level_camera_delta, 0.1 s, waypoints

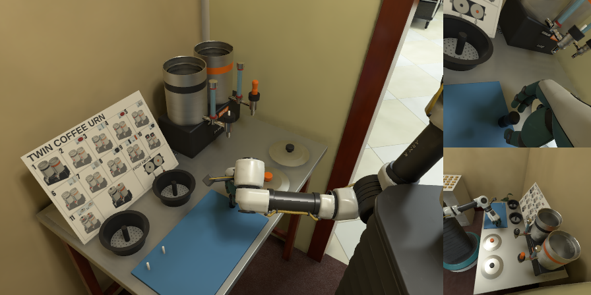R 39 773 698, 0 100 0, -18 0 98, 36, tips 15 21 125, 24 72 125, 6 72 126, -10 40 66, -22 39 59. Base. Camera 833, 0 64 77, 100 -1 0

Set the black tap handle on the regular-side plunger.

R499500500500501500488t500506500i500495500m500494500r500500499l500500500 B500500500
